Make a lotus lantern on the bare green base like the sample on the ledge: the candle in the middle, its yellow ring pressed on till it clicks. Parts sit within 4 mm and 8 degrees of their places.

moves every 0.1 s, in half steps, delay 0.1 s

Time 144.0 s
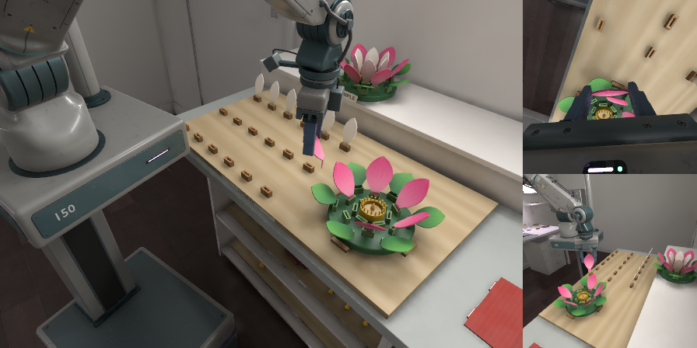C539 R524595392499600500527500596053e466490346

R545518411499444503500
R537538426498448501500
R524554453500462500500
R511558476500476500500
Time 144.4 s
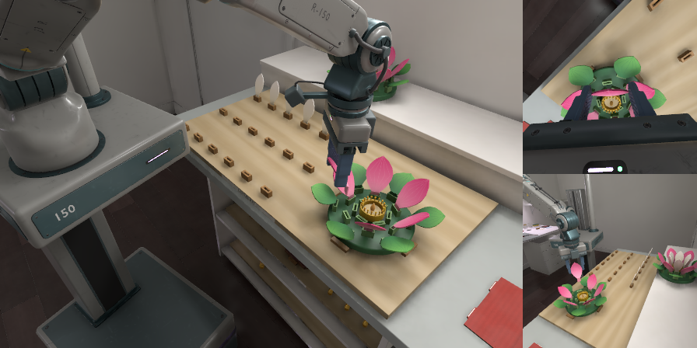C539 R533600375498600499490500599053e467500334

R503546493500488500500
R502530499
R500514500
hold
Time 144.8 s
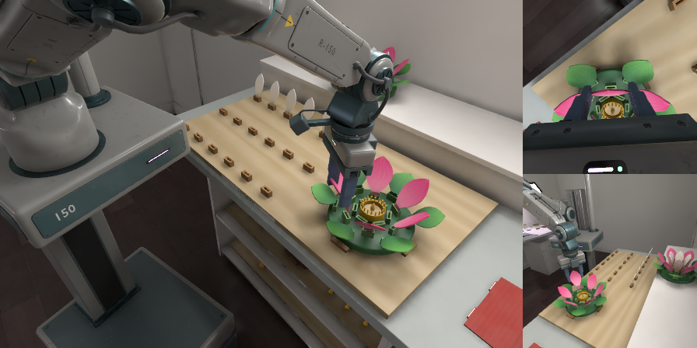C539 R533608373498600499482500598053e470506332

hold
hold
R499504498499500503500
R497508499499500506500
R498516501
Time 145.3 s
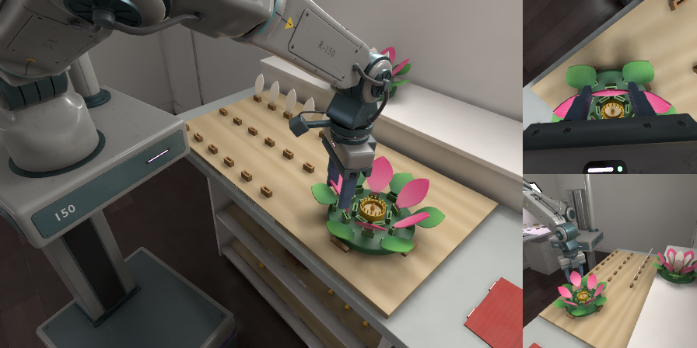C539 R533608373498600499482500598053e470507332

R501520502e509520496
R503524501
R502528499
R501516502
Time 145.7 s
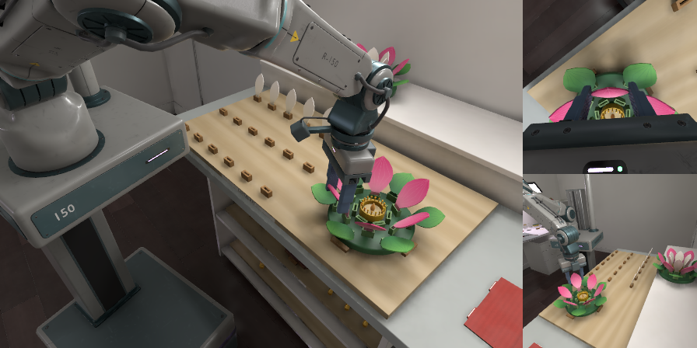C539 R533612373496600499482500598053e472510332

R500504500500500500500
hold
hold
R500498500500500500509
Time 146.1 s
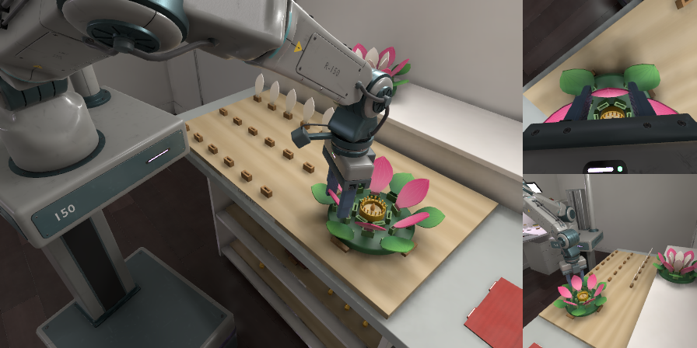C539 R534615373495600499482500598053e473511332

hold
hold
hold
R499490498
R499472498
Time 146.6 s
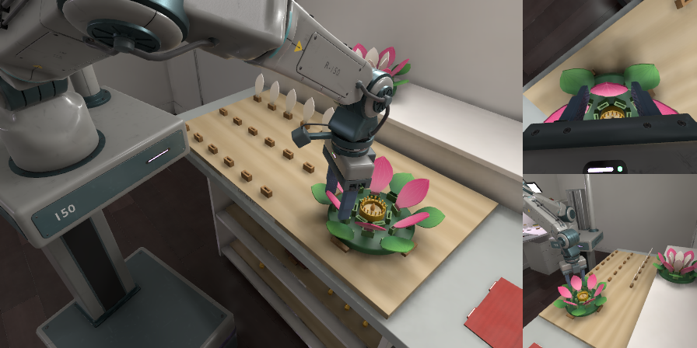C539 R534614373495600499482500598062e473511332

R500456500
R501450502
R502452511500508500500
R503456527500524500500
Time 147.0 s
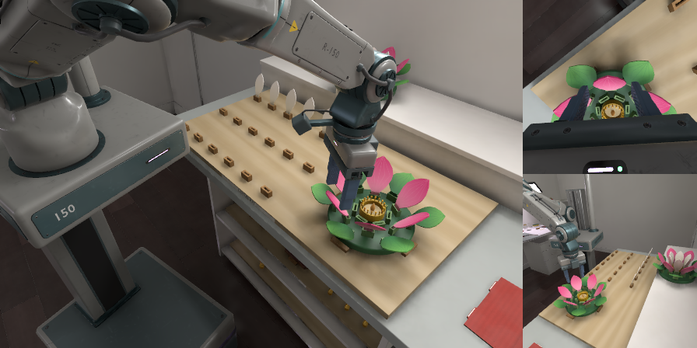C539 R534606373496600499483500598062e470505333

R506466549501542497497
R506478565501558497500
R507488574499566498500
R508494578498568497497
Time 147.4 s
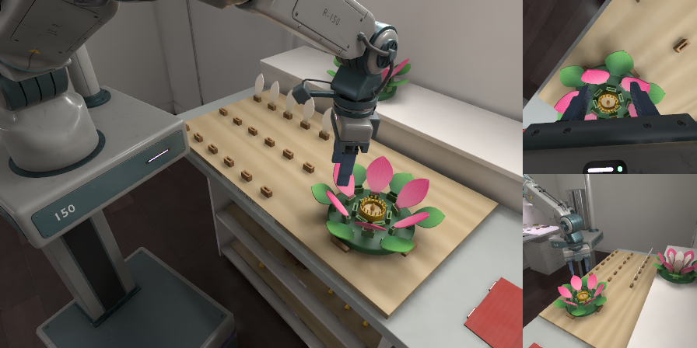C539 R535599384497600501515500599059e472500342

R508498578498568497500
R507502577499568496497
R509502576499568496500e519494559
R509502576498566497497
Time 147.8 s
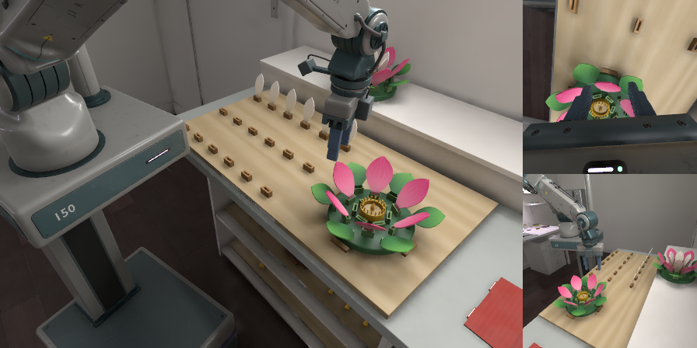C539 R536599398498600501555500584053e475497352

R507502577498568497500
R507500577498568497497
R507500577497568499500
R507500574497568499500
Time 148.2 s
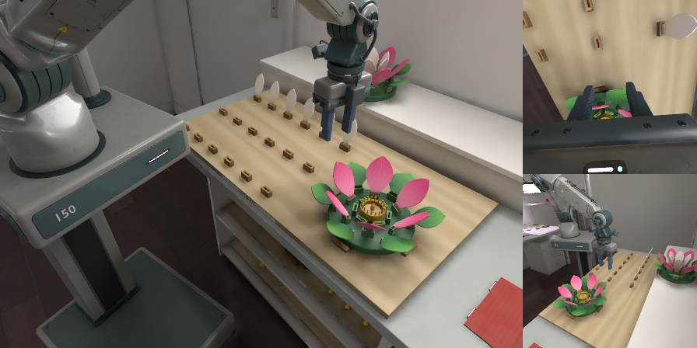C539 R538600414500600500588500548047e479496365

R506502575497568499500
R507502577498566497500
R507502577496566498500
R507502577497568499500
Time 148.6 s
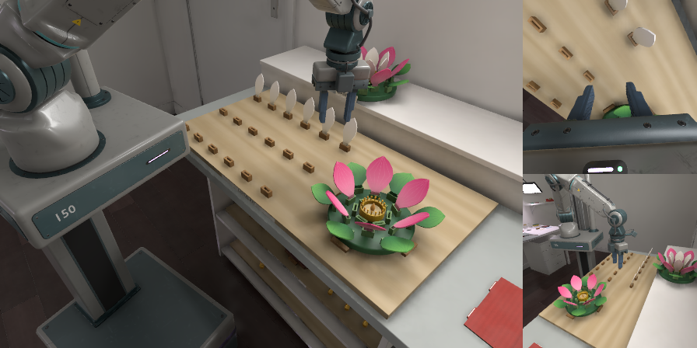C539 R539600431500600498600500496047e482498385

R506502575497568499500
R506504575497568499500
R506510575497568499500
R504514576497568499500
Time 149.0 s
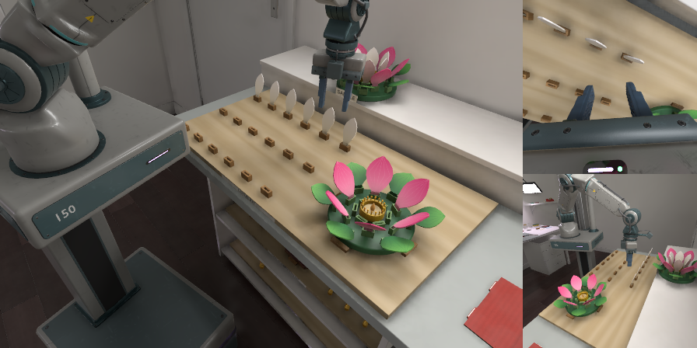C539 R541601447498600497586500450047e484502399

R503524563500556500500
R501532542500534500500
R500530519500516500500
hold
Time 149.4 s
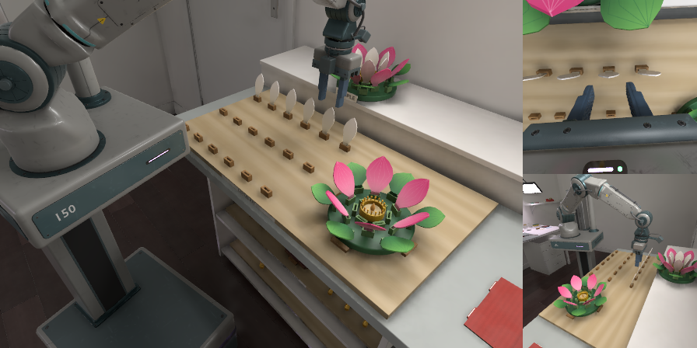C539 R541605458496600497566500425047e485507408

R501502502
hold
R500500500
R499508498
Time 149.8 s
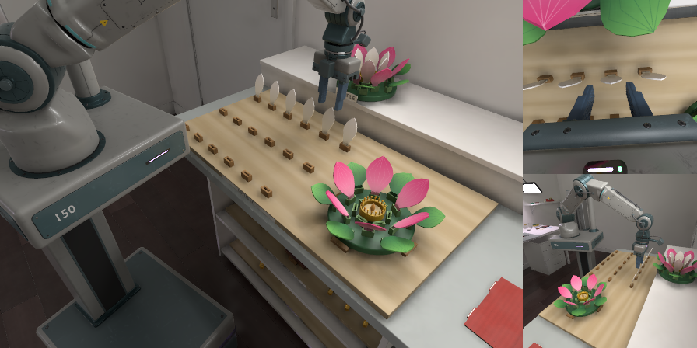C539 R541608459496600497564500423047e485509409

R499522496502500499500
R501538494
R501544497503500501500
R499540498
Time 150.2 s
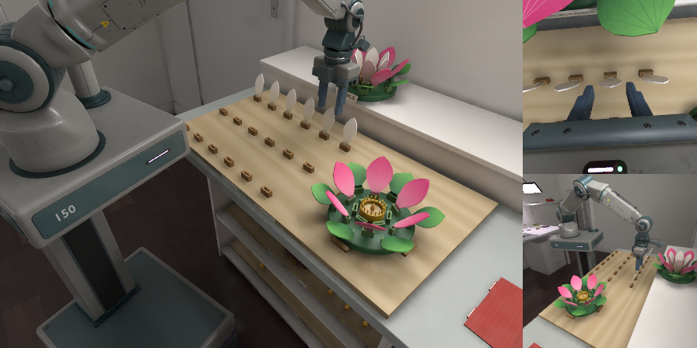C539 R541613458496600498564501423047e487512409

R499528498
R499518498
hold
hold
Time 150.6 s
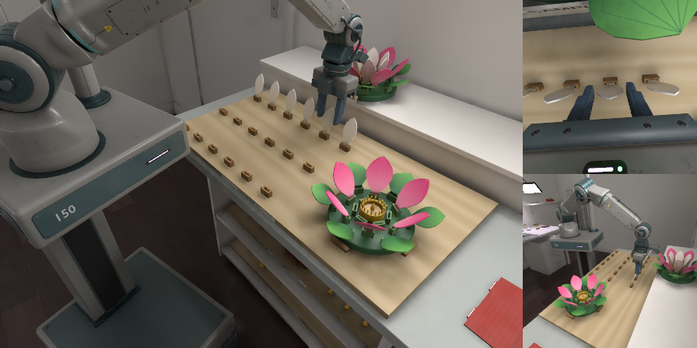C539 R541618458495600498564502423047e488514409

R500498500500500500497
hold
R500500500500500500497
hold
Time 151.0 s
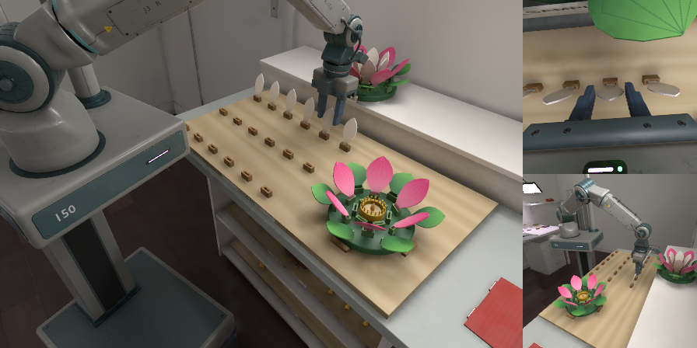C539 R541618458495600498564502423044e488514409

R499500498500500500497
hold
R500500500500500500497
R500500500e503502493
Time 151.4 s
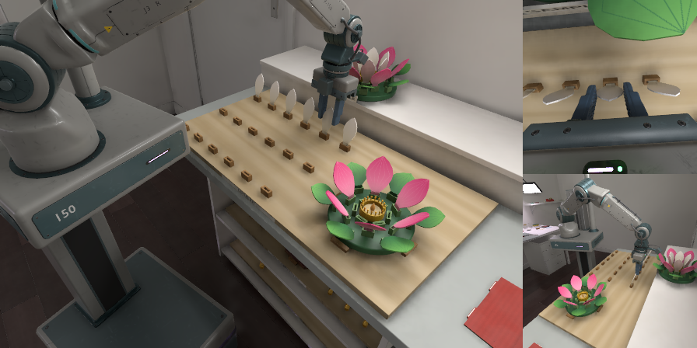C539 R541618458495600498564502423038e488514409

hold
hold
hold
R500482500
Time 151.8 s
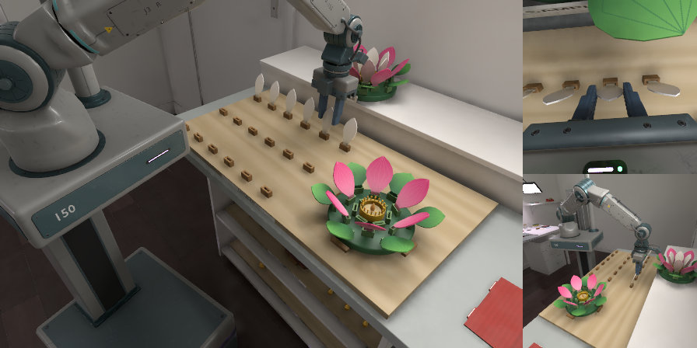C539 R541618458496600498564502423038e488515408

R500460500
R503438501501506497500
R505424497501512497500
R508408487500520500500
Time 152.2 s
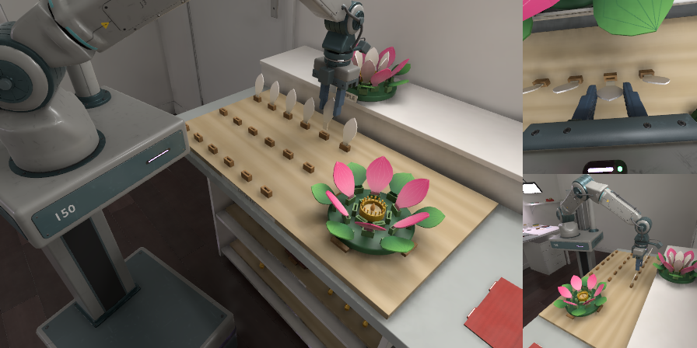C539 R542607458497600499561501421038e485508407

R510400475500526500500
R514414452500528500500
R518440429500528500500
R524470405500530500500
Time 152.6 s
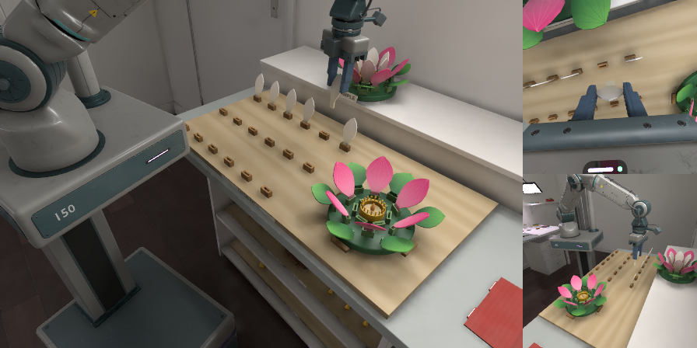C539 R545590449497600499545501411038e481498401

R526490393501530497500
R523498389501530497500
R525498388499530498500
R526498390500530500500
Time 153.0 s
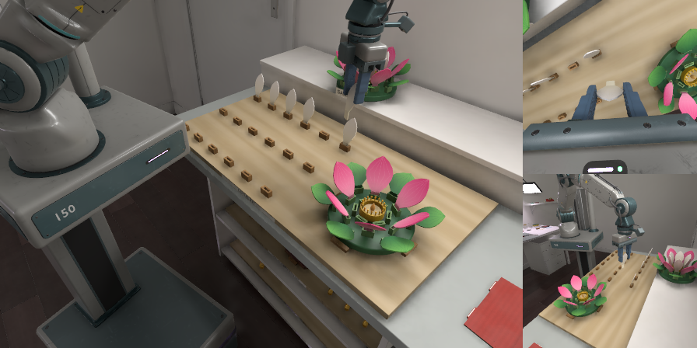C539 R549589430498600500527501404038e480494392

R525500388500530500500
R525498388499530498500
R525498388499530498500e499502448
R525498388499530498500e501506447
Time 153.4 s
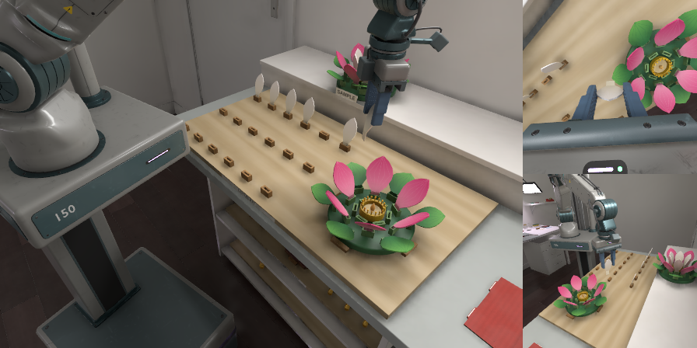C539 R555588404499600500503500400038e480494380

R527500387499530498500
R526504390499530498500
R523514399499530498500
R519542416499528498500
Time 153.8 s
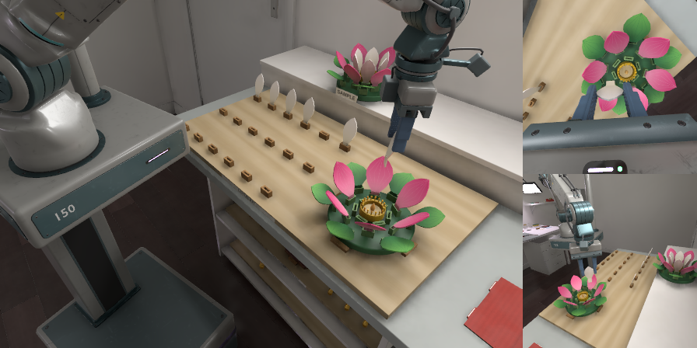C539 R560589384499600500484500401038e480495372

R514570441499526498500
R507580467499522498500
R504568488499514498500
R499546498499506498500
